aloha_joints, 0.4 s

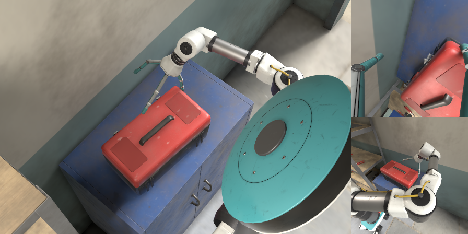R joints 105 73 -108 82 -61 64 10, 609 -361 1109, 33 43 -84, -94 19 -27, 175, tips 0 -90 199, 121 70 175, -120 69 177. Torso joints 429. Base. Camera -60 295 2670, 29 -36 -89, -77 -63 0
[1.837, 1.272, -1.880, 1.438, -1.059, 1.122, 0.167, 1.00, 0.000, -0.090, 0.199, 0.121, 0.070, 0.175, -0.120, 0.069, 0.177, 0.429, 0.000, 0.000, 0.000]

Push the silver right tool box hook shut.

[1.847, 1.254, -1.897, 1.424, -1.050, 1.114, 0.165, 1.00, 0.000, -0.090, 0.199, 0.114, 0.066, 0.182, -0.120, 0.069, 0.177, 0.429, 0.000, 0.000, 0.000]
